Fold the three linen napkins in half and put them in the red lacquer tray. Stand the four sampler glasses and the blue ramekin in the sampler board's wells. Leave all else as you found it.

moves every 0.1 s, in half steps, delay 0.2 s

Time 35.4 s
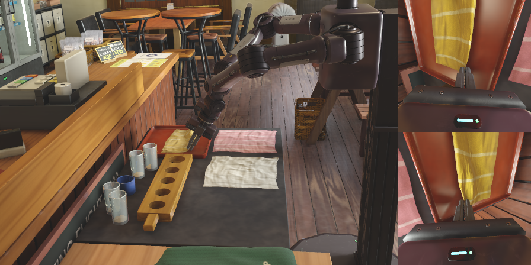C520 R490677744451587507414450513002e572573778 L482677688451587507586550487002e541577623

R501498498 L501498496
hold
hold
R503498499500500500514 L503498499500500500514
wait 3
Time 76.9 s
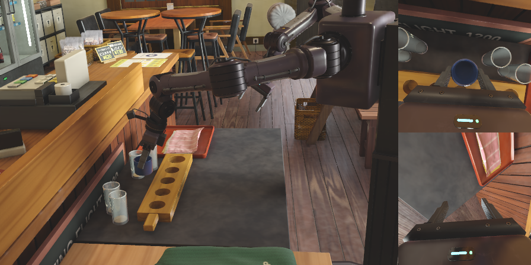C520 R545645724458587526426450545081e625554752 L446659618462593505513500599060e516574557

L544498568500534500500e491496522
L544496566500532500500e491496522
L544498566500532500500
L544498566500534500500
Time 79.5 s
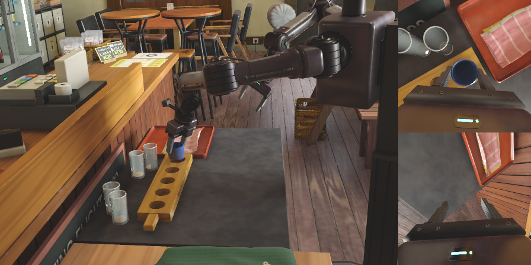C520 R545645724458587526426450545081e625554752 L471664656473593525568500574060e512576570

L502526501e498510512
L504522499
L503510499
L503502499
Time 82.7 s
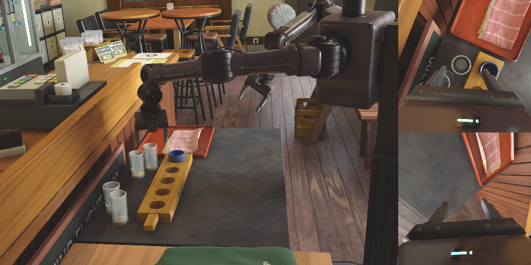C520 R545645724458587526426450545081e625554752 L450654652494593537599500517086e511570578

hold
hold
L503498499
L503498499
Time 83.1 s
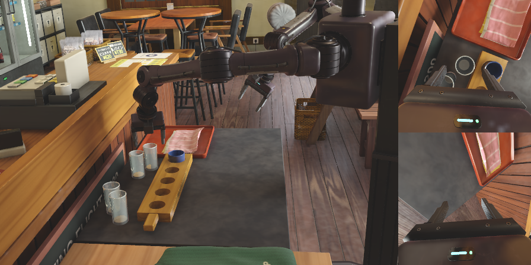C520 R545645724458587526426450544081e625554752 L448655651495593537599500515086e510570581

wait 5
L504498499
hold
hold
L505510506
L503524511
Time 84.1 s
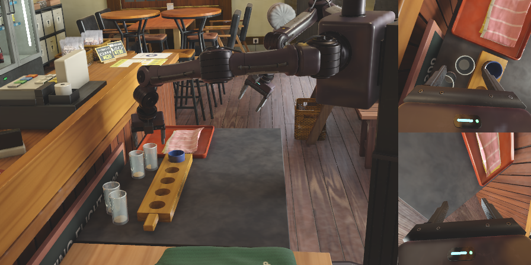C520 R545645724458587526426450545081e625554752 L448655651494593537599500515086e511570581

L502534515
L501534517
L502532515
L502526513
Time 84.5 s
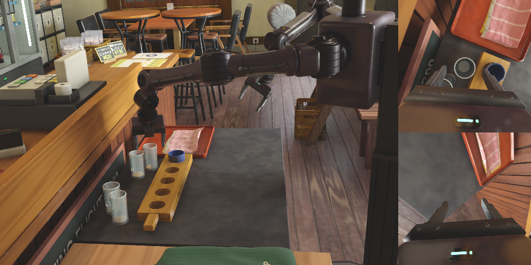C520 R545645724458587526426450545081e625554752 L448660653495593537599500515086e510573584

L503514505
L504502501
hold
hold
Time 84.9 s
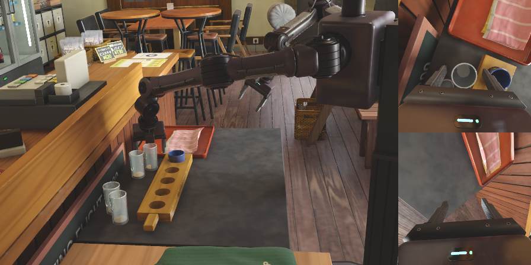C520 R545646724458587526426450545081e625554752 L448666656495593537599500515086e511576588

hold
L503498499500500500460
L503498499500500500460
L504498499500500500460
hold
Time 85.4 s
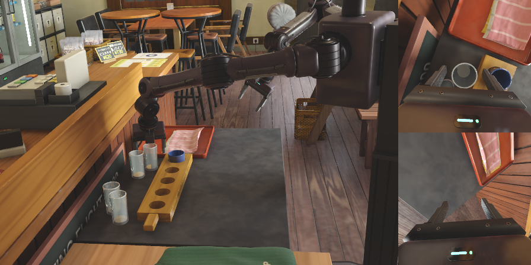C520 R545645724458587526426450545081e625554752 L448666656495593537599500515086e511576589

hold
L503498499499500502470
hold
L504498499500500500500
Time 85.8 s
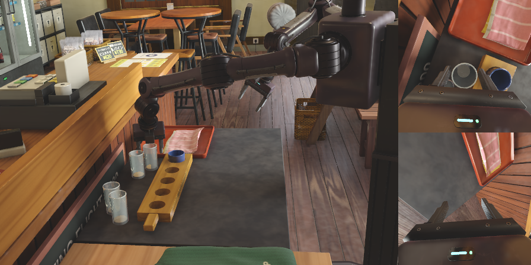C520 R545645724458587526426450545081e625554752 L448666656495593537599500515060e511576589

hold
hold
L504484499500500500490
L503462499
L506444495500496500500
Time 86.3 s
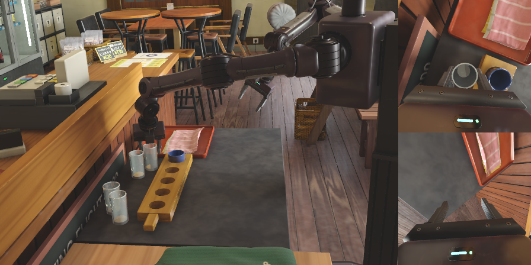C520 R545645724458587526426450545081e625554752 L448666656494593537599500515052e511576588

L514436488500488500500e499466468
L522446477500476500500
L525466472500470500500
L529484469500466500500
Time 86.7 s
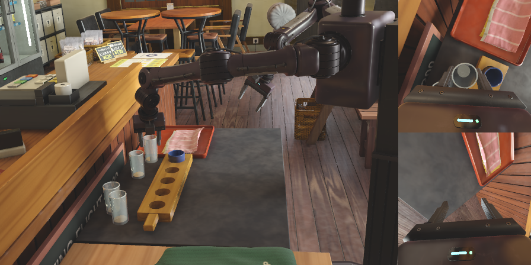C520 R545646724458587526426450545081e625554752 L449656655493593536598500519052e510571583

L527492468500464500500
L528496471500464500500
L528498471502464501500
L529498469500466500500
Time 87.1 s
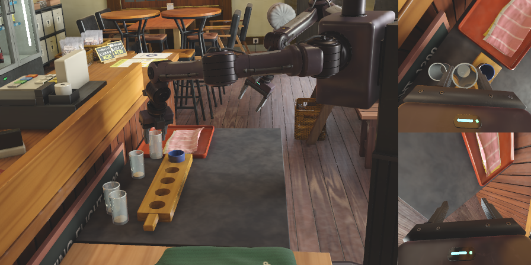C520 R545645724458587526426450545081e625554752 L454651648483593533590500544052e512570569

L529498467500466500500
L531500468500464500500
L532502466500464500500
L529508467501472498500
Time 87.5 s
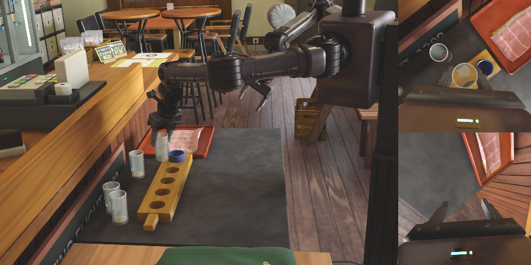C520 R545645724458587526426450545081e625554752 L459651642475593528575500566052e515571560

L528520471501482498500
L521520481500490500500
L511508491
hold
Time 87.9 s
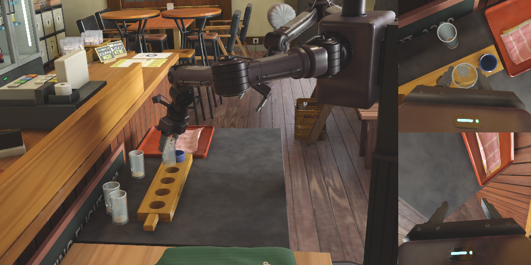C520 R545645724458587526426450545081e625554752 L465654635470593522559500581052e518572554

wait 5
L502498501
hold
L502498501
hold
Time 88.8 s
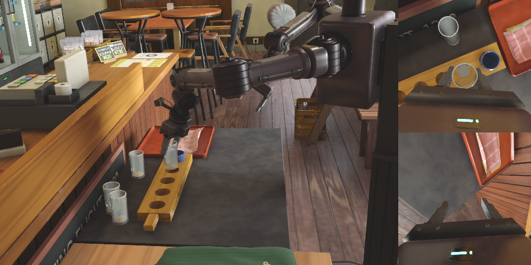C520 R545645724458587526426450544081e625554752 L466655633469593522558500582052e519573553

hold
L504510499e496496507
L504520499
L502524501
L502526501
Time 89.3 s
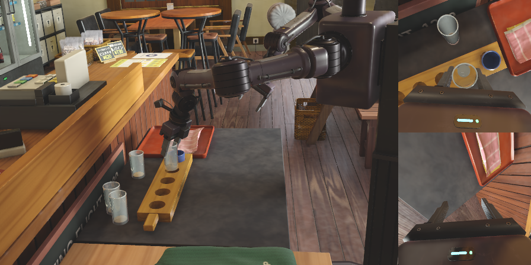C520 R545646724458587526426450544081e625554752 L467657633470593522558500582052e518572553

L504526499
L504522499
hold
L502500501
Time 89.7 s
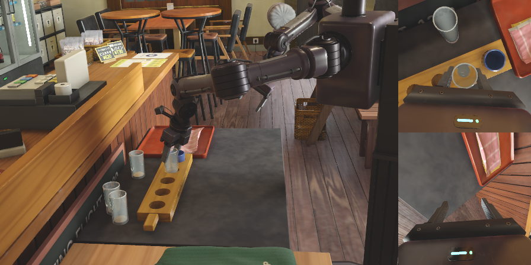C520 R545645724458587526426450545081e625554752 L466664633470593522558500582052e518574554

hold
hold
L502500501500500500524
hold
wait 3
